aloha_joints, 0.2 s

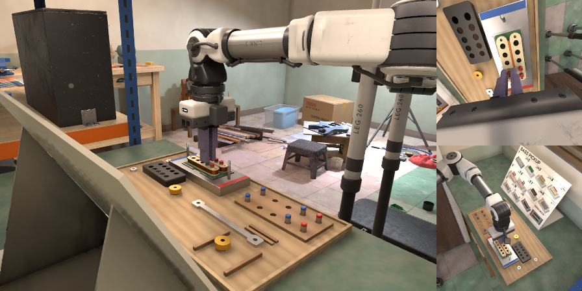R joints -25 100 90 114 81 86 2, 620 -239 67, 0 0 -100, -100 2 0, 8. Torso joints 647. Camera 1039 275 316, -62 -71 -32, -76 65 1
[-0.437, 1.748, 1.572, 1.987, 1.409, 1.502, 0.042, 0.07, 0.647]

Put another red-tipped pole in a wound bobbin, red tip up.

[-0.435, 1.741, 1.584, 1.986, 1.420, 1.495, 0.042, 0.00, 0.647]
